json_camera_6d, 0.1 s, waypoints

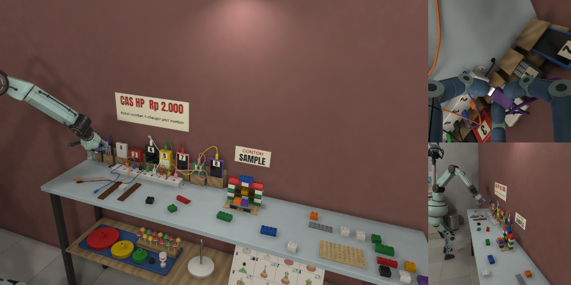R -601 43 1580, -4 49 87, 19 -85 49, 19, tips 0 -22 133, 14 6 131, -14 6 130. Base. Camera 829, 4 -92 -39
{"arm": {"position": [-0.601, 0.043, 1.580], "rotation": [-0.981, -0.184, 0.063, 0.191, -0.853, 0.486], "gripper": 0.019, "thumb": [0.000, -0.022, 0.133], "index": [0.014, 0.006, 0.131], "middle": [-0.014, 0.006, 0.130]}, "base": [0.000, 0.000, 0.000]}

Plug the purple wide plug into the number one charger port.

{"arm": {"position": [-0.579, 0.053, 1.601], "rotation": [-0.963, -0.097, 0.250, 0.174, -0.935, 0.308], "gripper": 0.004, "thumb": [0.000, -0.021, 0.132], "index": [0.004, 0.004, 0.124], "middle": [-0.005, 0.004, 0.124]}, "base": [0.000, -0.001, 0.000]}
